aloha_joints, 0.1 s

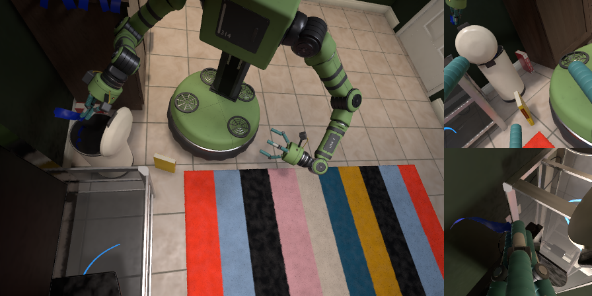R joints 19 39 -18 122 6 -94 141, 537 -341 610, 65 -36 -67, -60 29 -75, 3. L joints -10 61 -16 83 -34 91 -114, 296 261 549, -9 -99 -7, -100 8 5, 102. Torso joints 403. Camera 785 83 1318, -44 3 -90, -36 91 21
[-0.166, 1.061, -0.283, 1.456, -0.586, 1.582, -1.990, 1.00, 0.327, 0.672, -0.307, 2.125, 0.107, -1.642, 2.459, 0.03, 0.403]

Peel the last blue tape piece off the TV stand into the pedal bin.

[-0.166, 1.061, -0.284, 1.458, -0.587, 1.580, -1.989, 1.00, 0.330, 0.669, -0.322, 2.121, 0.091, -1.653, 2.461, 0.00, 0.403]
